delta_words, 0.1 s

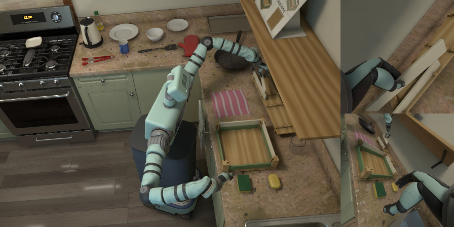R 171 1281 651, 17 97 14, 76 -22 61, 60, tips 12 3 104, 17 76 106, 4 76 105. L 531 1342 1453, 0 100 1, -100 0 2, 3, tips 13 -31 105, 18 -46 106, 4 -47 105. Base. Camera 2421, -5 76 65, 100 7 0

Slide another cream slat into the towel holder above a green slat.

R right 0 open 1t500500500i500500500m500500500 L left 17 down 1 near 17 cw 7 close 3t502485495i499511496m500503498 B500500500
